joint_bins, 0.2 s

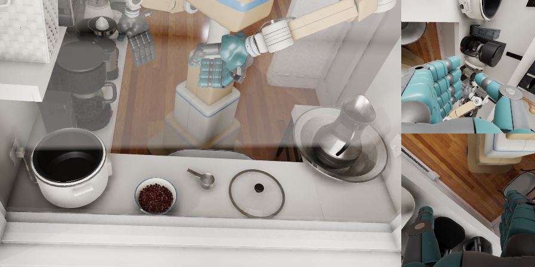R joints -9 -4 124 -4 -115 -95, 305 -241 42, 0 0 -100, 0 100 0, 156, tips 0 -96 181, 43 93 184, 14 93 184, -14 93 184, -43 93 184. L joints -12 108 119 -35 36 -45, 451 308 381, 39 -64 -66, 57 -40 72, 30, tips 0 29 180, 43 -27 183, 14 -27 183, -14 -27 183, -43 -27 183. Torso joints 734. Camera 1168 918 1166, -51 -40 -76, -72 69 12

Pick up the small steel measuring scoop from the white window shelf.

128 128 128 128 128 128 255 128 128 128 128 128 128 128 128 128 128 128 128 128 128 128 126 97 131 134 99 163 49 128 128 128 128 128 128 128 128 128 128 128 128 128 128 128 128
